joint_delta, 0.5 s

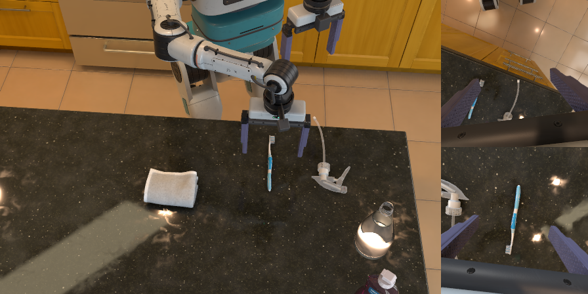R joints 105 21 -96 56 101 -97 65, 593 -182 1006, 0 0 -100, -51 -86 0, 128. L joints 126 8 -99 74 -55 97 -115, 441 0 1119, 0 0 -100, 0 100 0, 128. Torso joints 325. Camera 1322 -676 2158, -55 26 -80, 44 90 0

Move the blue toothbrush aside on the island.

R457516483535485554509486 L499500500501500499500500
